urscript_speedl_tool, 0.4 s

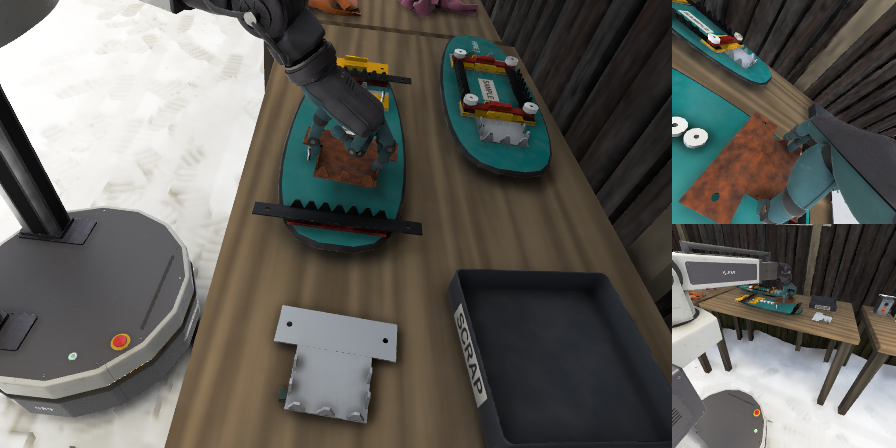R 58 386 495, -1 100 0, 98 1 -19, 80, tips 16 0 123, 23 99 120, 6 92 123, -8 28 65, -17 31 56. Base. Camera 1338, 8 73 68, 99 -10 0

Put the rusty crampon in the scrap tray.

speedl(in_tool([-0.146, 0.187, -0.013, -0.02, 0.06, -0.20]), a=5)
rq_move(75)
set_thumb([0.000, 0.000, 0.000])
set_index([0.000, 0.000, 0.000])
set_middle([0.000, 0.000, 0.000])
set_ring([0.000, 0.000, 0.000])
set_little([0.000, 0.000, 0.000])
set_base([0.000, 0.000, 0.000])
